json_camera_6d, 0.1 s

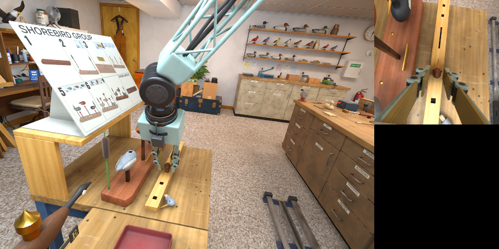R -75 147 684, -2 73 69, 98 15 -14, 35. Camera 1254, 9 -92 -37
{"arm": {"position": [-0.075, 0.147, 0.684], "rotation": [0.201, -0.670, 0.715, 0.980, 0.149, -0.136], "gripper": 0.035}}

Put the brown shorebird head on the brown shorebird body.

{"arm": {"position": [-0.075, 0.147, 0.684], "rotation": [0.203, -0.665, 0.719, 0.979, 0.154, -0.134], "gripper": 0.000}}
